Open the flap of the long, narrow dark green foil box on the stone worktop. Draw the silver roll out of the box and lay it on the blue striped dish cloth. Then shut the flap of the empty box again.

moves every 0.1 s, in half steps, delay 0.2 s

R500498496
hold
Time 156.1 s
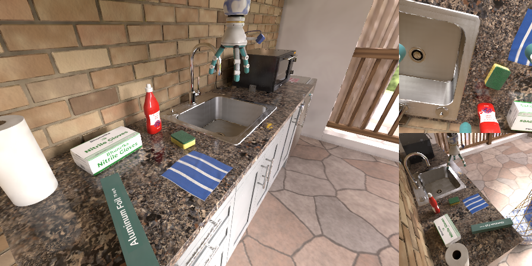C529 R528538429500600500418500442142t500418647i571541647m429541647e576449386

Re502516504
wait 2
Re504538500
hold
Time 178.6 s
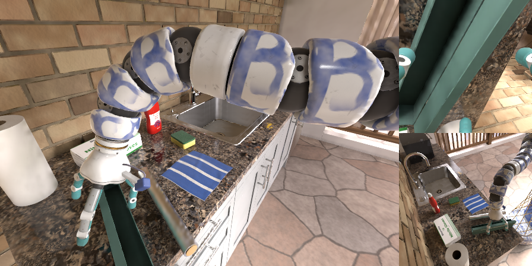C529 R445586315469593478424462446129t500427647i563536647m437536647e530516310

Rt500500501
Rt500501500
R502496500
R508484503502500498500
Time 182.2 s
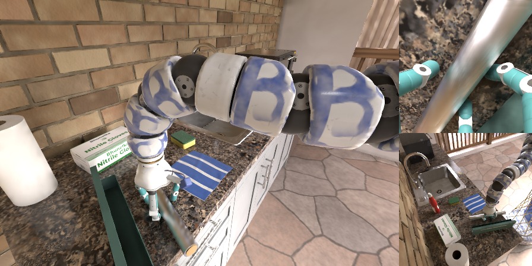C529 R472604334500600500418500443052t500460647i527515647m472516647e532523308

Rt500502499i493496498m507496498
R500494498t500505497i488493495m512493495
R502478500t500510496i483489492m517489492
R504460504
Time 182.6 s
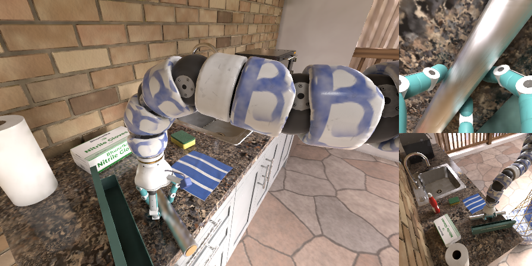C529 R472604334500600500418500443042t500467647i523514647m477514647e532523308

R511452513500498500500t500514496i489491495m511491495
R518452527500496500500
R531466548500492500500
R545480567500488500500
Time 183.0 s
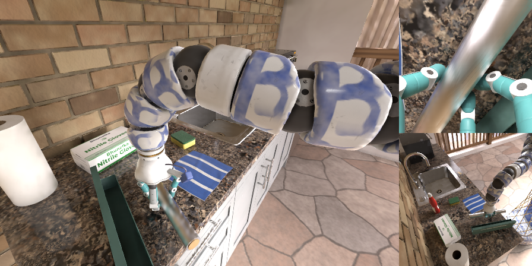C529 R472599335500600500418500443027t500466646i511511643m489511643e532522306

R558490590500484500500t500513496i496493497m504493497
R567494604502482500500t500512497i497494498m503494498
R574498611502482500500i498494498m502494498
R574500609502482498500t500511497
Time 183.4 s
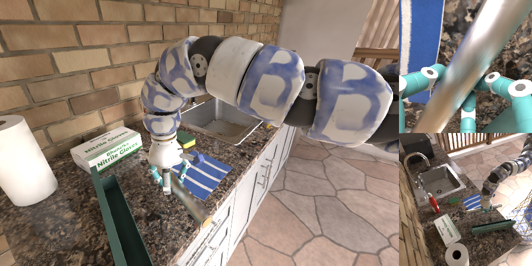C529 R479596345499600500422499437026t500466646i511511643m489511643e535521309

R569504600500484498500i499494498m501495498
R558506584500486498500t500510497i499495499m500495499
R544518563500488500500i500495499
R529530542t500509497m500496499
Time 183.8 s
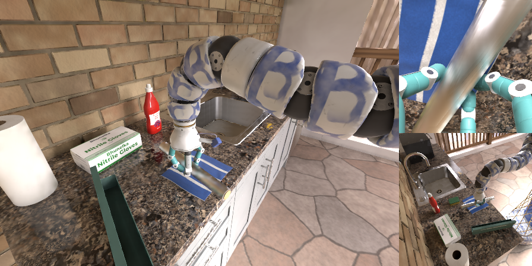C529 R490597362500600500428500430027t500466647i511511643m489511643e540523318

R518538523i500495499
R507538510502498500500
R504528502m500495499
Rt500510497i499495498m501495498
